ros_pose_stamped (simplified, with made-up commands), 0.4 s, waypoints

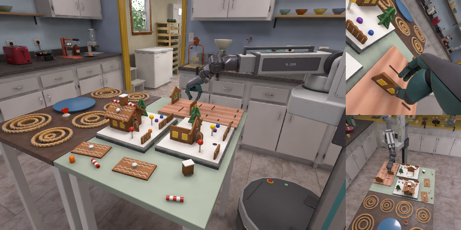R 541 388 92, 6 -20 -98, 94 34 -1, 22, tips 15 29 122, 23 66 123, 6 66 122, -9 31 78, -18 32 70. Base. Camera -118 1189 452, 65 -64 -41, -69 -72 1
pose: {position: {x: 0.5405, y: 0.3882, z: 0.0924}, orientation: {x: 0.571, y: 0.814, z: -0.062, w: 0.083}}
gripper: {position: 0.0221}
thumb: {thumb_x: 0.0152, thumb_y: 0.0290, thumb_z: 0.1221}
index: {index_x: 0.0233, index_y: 0.0662, index_z: 0.1227}
middle: {middle_x: 0.0063, middle_y: 0.0661, middle_z: 0.1224}
ring: {ring_x: -0.0088, ring_y: 0.0312, ring_z: 0.0782}
little: {little_x: -0.0183, little_y: 0.0320, little_z: 0.0703}
base: {forward: 0.0000, left: 0.0000, turn_left: 0.000}

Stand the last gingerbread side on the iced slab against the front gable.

pose: {position: {x: 0.5394, y: 0.3891, z: 0.0725}, orientation: {x: 0.571, y: 0.814, z: -0.063, w: 0.087}}
gripper: {position: 0.0166}
thumb: {thumb_x: 0.0153, thumb_y: 0.0354, thumb_z: 0.1211}
index: {index_x: 0.0233, index_y: 0.0652, index_z: 0.1227}
middle: {middle_x: 0.0063, middle_y: 0.0639, middle_z: 0.1224}
ring: {ring_x: -0.0088, ring_y: 0.0312, ring_z: 0.0762}
little: {little_x: -0.0173, little_y: 0.0320, little_z: 0.0693}
base: {forward: 0.0002, left: -0.0001, turn_left: 0.000}
